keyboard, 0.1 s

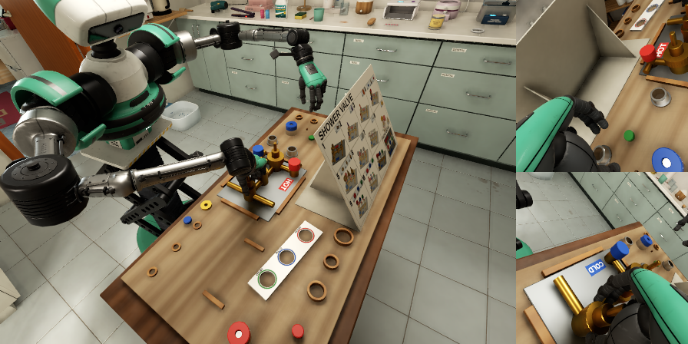R -73 531 502, 0 100 -1, 18 1 98, 37, tips 14 19 124, 24 71 125, 7 71 125, -10 40 63, -21 39 57. L 144 460 817, 0 100 0, -42 0 91, 47, tips 15 -15 124, 23 -77 125, 6 -78 125, -10 -40 66, -21 -39 59. Base. Camera 604, -6 69 72, 100 8 0

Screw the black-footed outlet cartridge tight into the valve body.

R> e10 x15 thumb 1 1 0 middle -1 -2 0 little 1 1 -2
